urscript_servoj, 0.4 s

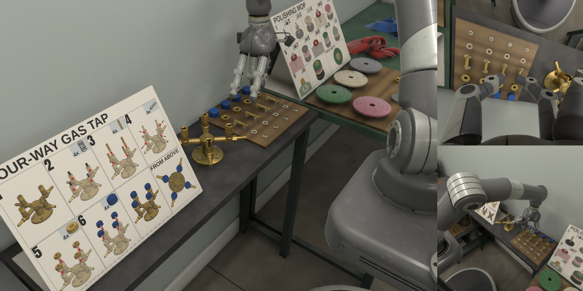R joints 60 45 51 89 -57 84 -129, 569 -241 145, -11 7 -99, -22 97 10, 20, tips 0 -23 176, 30 125 156, 0 20 178, -30 124 158. Torso joints 700. Base. Camera 8 666 727, 49 -62 -61, -79 -62 0
servoj([1.0492, 0.7824, 0.8929, 1.5615, -0.9992, 1.4590, -2.2473])
rq_move(222)
set_thumb([0.000, -0.023, 0.176])
set_index([0.030, 0.125, 0.156])
set_middle([0.000, 0.020, 0.178])
set_ring([-0.030, 0.124, 0.158])
set_torso([0.700])
set_base([0.000, 0.000, 0.0000])

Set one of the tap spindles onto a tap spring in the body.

servoj([1.0114, 0.8973, 0.7855, 1.3576, -1.0360, 1.5274, -2.2743])
set_index([0.030, 0.125, 0.157])
set_ring([-0.030, 0.125, 0.157])
set_base([0.000, 0.000, -0.0006])
